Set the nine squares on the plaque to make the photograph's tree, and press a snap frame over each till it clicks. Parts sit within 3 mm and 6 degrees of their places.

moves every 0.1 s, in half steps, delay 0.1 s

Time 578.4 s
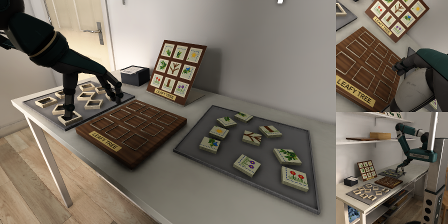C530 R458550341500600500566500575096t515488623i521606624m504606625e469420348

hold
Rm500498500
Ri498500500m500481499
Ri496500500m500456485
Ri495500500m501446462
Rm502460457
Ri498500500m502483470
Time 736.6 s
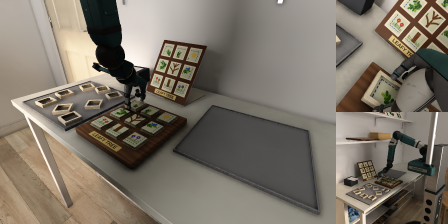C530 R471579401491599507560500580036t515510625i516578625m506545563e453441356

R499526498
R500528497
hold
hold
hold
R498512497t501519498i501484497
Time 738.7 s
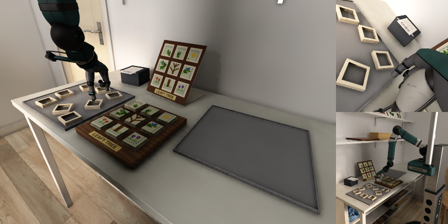C530 R436568401498600500524500597048t515504624i516590625m506543574e433429357

R353524500500450490500
R358534501501454492500
R382544499501462494500
R410546500499472496500
R447532499500484497500
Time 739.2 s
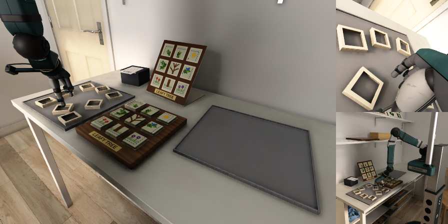C530 R404576401506600501485500599048t515504624i516590625m506543574e411434362

R477514500
R493502498
hold
R497500500500500500500
hold
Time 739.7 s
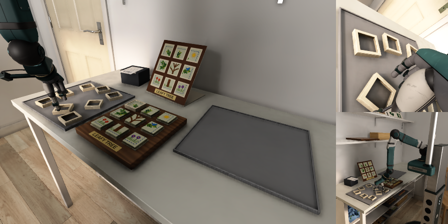C530 R399579401507600501480500598048t515504624i516590625m506543574e407438364

hold
hold
hold
R498514501t500505500i499494500
R500526503
R501524502t500505500i500494500
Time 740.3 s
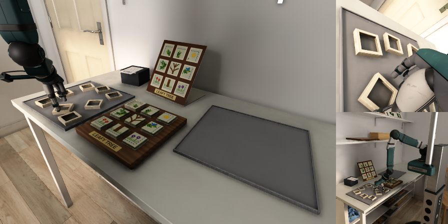C530 R399581401506600501480500598044t515506624i515586625m506543574e406439364

R501514502t500505500i500494500
R502508499i500495500
Rt501500500i500499500
Rt501504500i501496500m500500499
Rt500504500m500500497
R500500500499508506500t500505500i501495500
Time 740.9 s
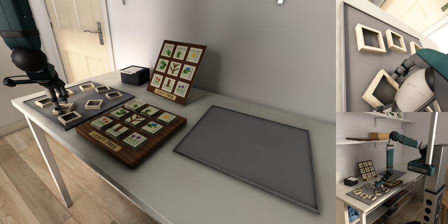C530 R399583401507600501480500598038t515510624i515582625m506543574e406443366

R502500499498518511500i500495500m500500497
R503500500499522516500m500500497
R503500500498522514500i500495500m500500497
R503500500497514510500
hold
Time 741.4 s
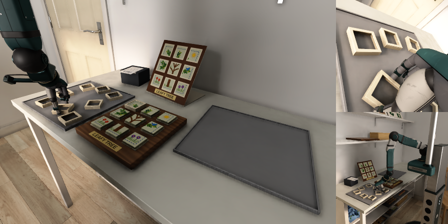C530 R399583401497600500493500600037t515510624i515581625m506543569e407443366

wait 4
R503500500
hold
hold
hold
Rt501513499i501488499
R500498500t501524497i502477496m500501499
R500486500t502534493i503468492m500501498
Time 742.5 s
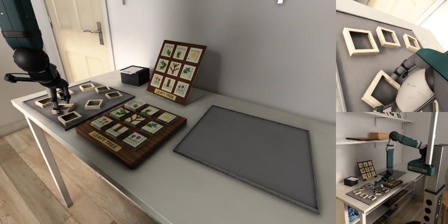C530 R400583401496600499496500600037t515510624i515580625m506543568e408443366

R506468498501502502500i503468492m500500497
R538448494500510500500t502535492i504466491m500500497
R576436491499518498500
R619440486497526500500m500501498
R648452482496534498500
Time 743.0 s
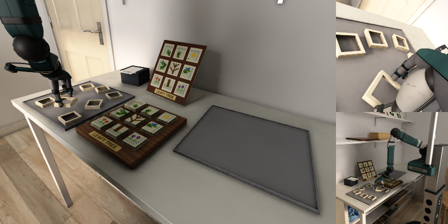C530 R407574401496600500502500600035t515512624i514580625m507544564e413433362

R664470480496538498500
R672486479496540498500
R674498480496540498500
R676506478496538498500
R676514476496536498500
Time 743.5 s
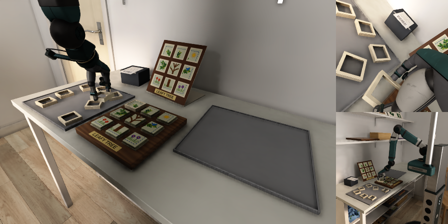C530 R446567396496600498535503594035t515512624i514580625m506545563e437426354

R672520476496534498500
R647526480496528498500
R614526482498520497500
R566518488499510498500
hold
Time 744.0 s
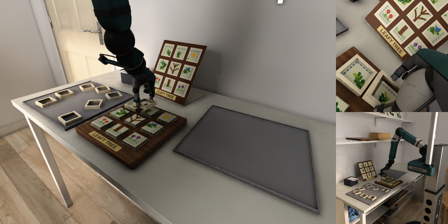C530 R484572391496600496558506581035t515512624i514580625m506545563e458433348

R508500497
hold
hold
R502500499500500500500
R498504501
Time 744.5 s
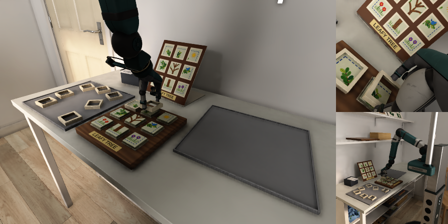C530 R487572390496600495559506580035t515512624i514580625m506545563e460434347

R492510506502498499500
R490516507500496497500
R495524504
R498522501500500500500t501534492
R500514500
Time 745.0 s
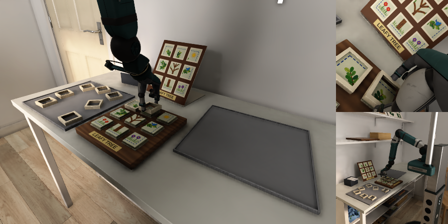C530 R486576391497600495558505581035t515512624i514580625m506545563e460436349

R500508497
R501504494
R501502494502500499500
R499502496505500496500
R500502497506500495500
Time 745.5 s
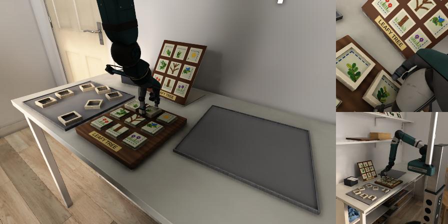C530 R486578390497600496558505581035t514512624i514580625m506545563e461438350

R499502498506500495500
hold
R500504500
hold
hold
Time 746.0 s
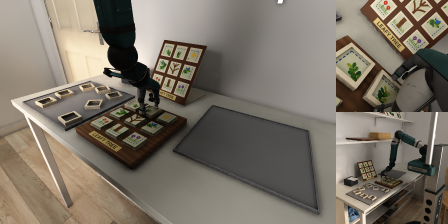C530 R486578390500600500558500581035t514512624i514580625m506545563e461440350

R500506500
R500512500
R498518501
R500522500
R499526498t503534492
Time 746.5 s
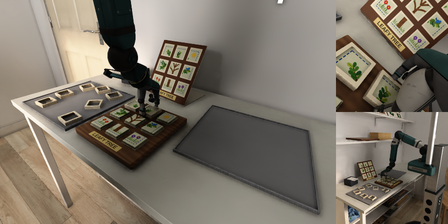C530 R486579390501600500558499581036t514512624i514579625m506545563e462440350

R499526498
R499526498
R499526498
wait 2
R499510498t501518498i502483498
R499498498t499500500i500499500
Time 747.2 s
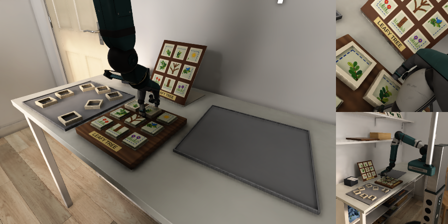C530 R486580390501600501558499581036t515511624i514579625m506545563e462441351

R499498498t500498500i500502500
R498498497t500496500i500503500
R498494497t500492500i500509500m500499503
R499490498t500494500i501509500m500499506
R500478500t500497500i501506500m500500506
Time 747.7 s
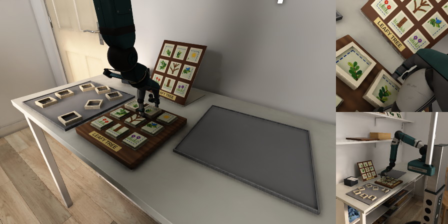C530 R486579390500600500558500581044t514506624i514585625m506544564e461440350

R494468502500498500500t501500500i501501500m500500506
R468462511499488498500t501501500m500500505
R437466522496478495500
R400470537497466492500m500500502
R373478547497456492500
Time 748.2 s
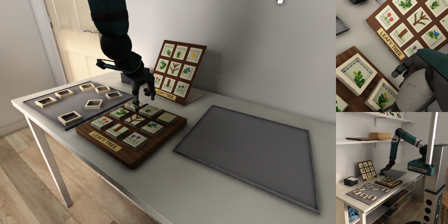C530 R479571392502600499552500586048t515503624i515590625m506544573e456433350

R357488552496450491500
R352500553496450491500
R349518552498450491500
R353534550498452491500
R374548542500458493500
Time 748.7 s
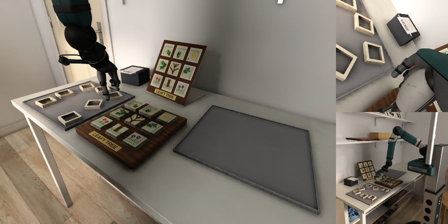C530 R446569405511599499512500599048t515504624i515590625m506544574e435431358

R403554530501470494500
R443538517500484497500
R475516506500494500500
hold
hold
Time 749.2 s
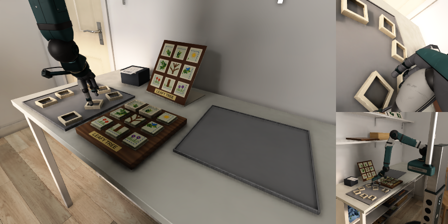C530 R426579412516599501489501599048t515504624i515590625m506544574e423440365

hold
hold
R500514500t500506500i500493500
R500526500
R500526503501502502500t500506500i500494500
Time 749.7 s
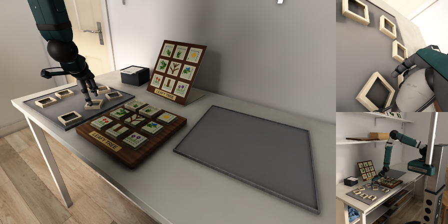C530 R426580411515599501489500599046t515505624i515588625m506544574e423440365

R500516503t500505500i500494500
R500506500500500500500t500505500i500494500
Rt500501500i500498500
Rt500504500i500496500m500500498
Ri501496500m500500497
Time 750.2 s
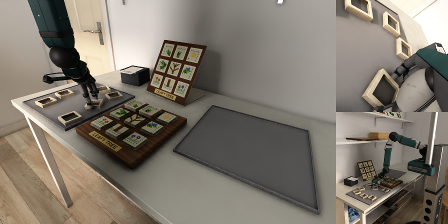C530 R426583412515599501490500599038t515510624i515582625m506544574e423444366

Rt501505500i501495500m500500497
Rt501505500m500500497
Rm500500497
Rt500505500m500500497
Rt500508500i500492500
Rt501518498i502482498
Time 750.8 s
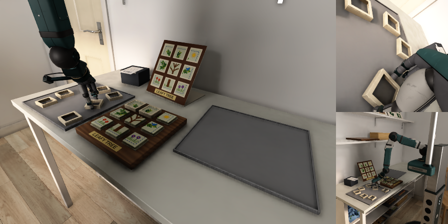C530 R426583412515599501490500599037t515511624i515581625m507544568e423444366

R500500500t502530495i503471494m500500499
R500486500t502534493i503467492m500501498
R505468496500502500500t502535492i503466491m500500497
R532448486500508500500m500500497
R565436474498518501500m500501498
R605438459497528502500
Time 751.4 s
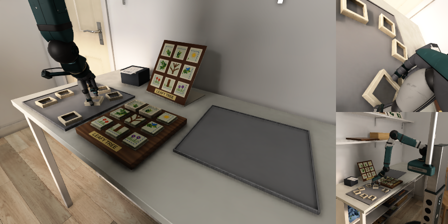C530 R428577411515599501492500600035t515512624i513580625m507544564e424438364

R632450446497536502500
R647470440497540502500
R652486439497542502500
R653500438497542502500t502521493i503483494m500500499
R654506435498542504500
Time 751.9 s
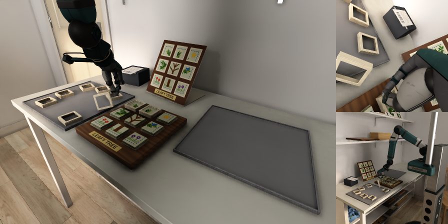C530 R459567398511599495522502597000t517540619i518551619m507545563e443427353

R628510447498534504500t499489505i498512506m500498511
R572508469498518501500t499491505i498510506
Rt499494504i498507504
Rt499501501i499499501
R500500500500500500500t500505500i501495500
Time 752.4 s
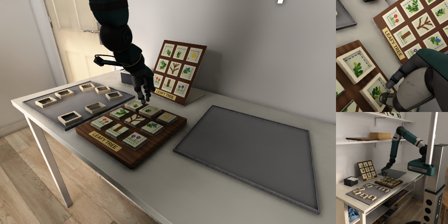C530 R482568388507599491544505590004t515533624i516561625m507543573e457429346

Rt500505500i501495500
Rt500504500i501495500
Rt500500501i500498500
R490500503502502503500t500484500i499516500
R476498505505506506500t500472500i499529500
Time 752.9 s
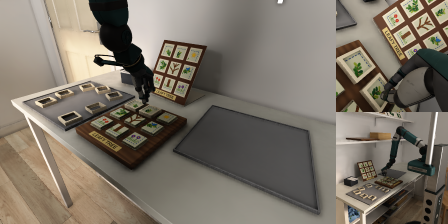C530 R482568388507599491544505590000t515539624i517554626m507543574e457429346

R464498509507510510500t500468500i499533500
R458498511507512512500t500478499
R448500511509516516500
R440500513513518518500
R432500516516518518500
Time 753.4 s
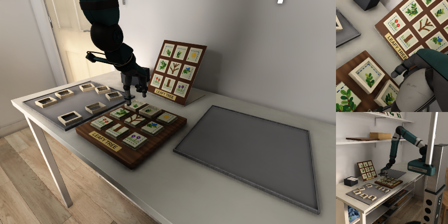C530 R473568390498600497552504585047t515504624i515590626m507543574e453428349

R428502517514516519500
R426504518516516518500
R425508516516514518500
R425512516518512517500
R426518515518510517500
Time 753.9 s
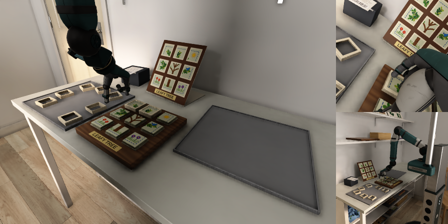C530 R455568395482598512564502577049t515503624i515591626m507543574e444430354

R434524515516508515500
R441530514514506515500
R450532513512504513500
R457532509510502510500
R471524504508502507500
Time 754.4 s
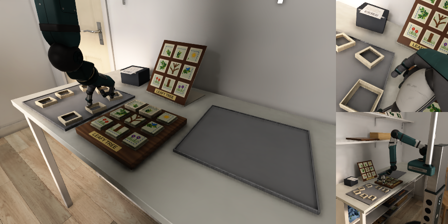C530 R438575399471592526568501573049t515503624i515591626m507543574e436439362

hold
R497502500
hold
Rt500504500
R500508500t500507500i500497499
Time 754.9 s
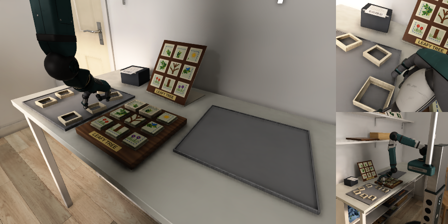C530 R435578400469590530569500572049t515503624i515591626m507543574e434444364

R503520500499498498500
R503528500t500506501i500496500
R503528500499498498500t500505500i500494500
R500520500499498498500t500504500i500494500
Rt500498500i500495500
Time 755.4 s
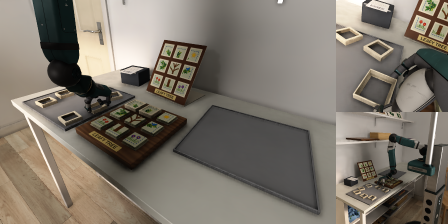C530 R435583400469591529568500573037t515512624i515584625m507543574e435448366

Rt500501500i500497500
R502502499t500504500i500496500m500500497
Rt500506500
Rt500506500i500496500m500500497
R500496500m500500497
R500488500m500500497
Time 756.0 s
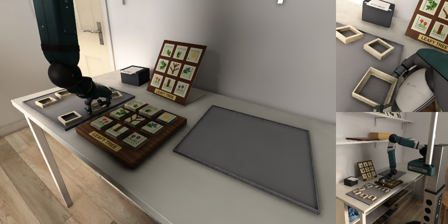C530 R435584400469591528568500573037t516511624i515583625m507543571e435449366

R501468502499498498500
R501444502498496497500
R495442506490482487500
R488456514482466476500
R484472522479452468500
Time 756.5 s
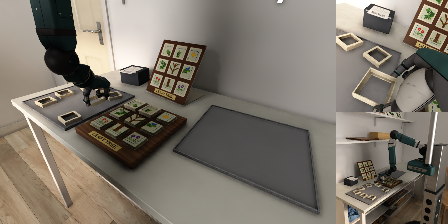C530 R435574400472593524564500577036t515512625i515583625m507543568e434439362

R480482527480448467500
R479486528485446466500
R476490528489444466500
R475494526492444466500
R475494526496444465500
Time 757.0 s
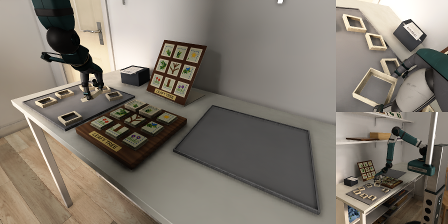C530 R431570406496600501523500597036t515512625i515583625m507543568e428431360

R475496526501444464500
R474498525504446465500
R472500523506448465500
R474502525511448464500
R474502525517450462500
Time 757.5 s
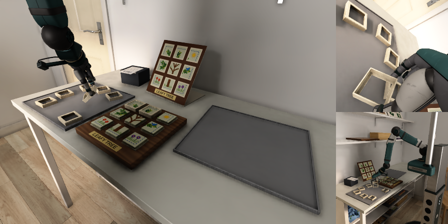C530 R426569412526596507474500597036t515512625i515583625m507543568e422432361

R472504523520452463500
R472504526522456463500
R472506526527458462500
R473508528532462463500
R473510528537466462500
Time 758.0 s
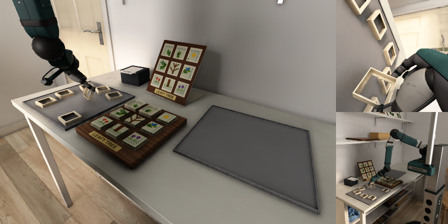C530 R420569420548579539437500578036t515512625i515583625m507543568e416438364

R478516521536472465500
R484526515534478469500
R489522508526486481500
R495510504513494490500
hold
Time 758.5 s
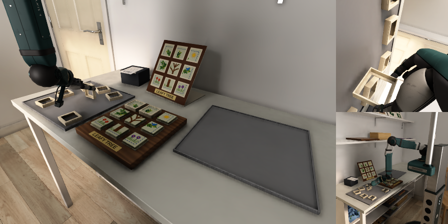C530 R416573427554549569421500562036t515512625i515583625m507543568e412455370

R499500498
hold
R500500500
R500502500
R500506500
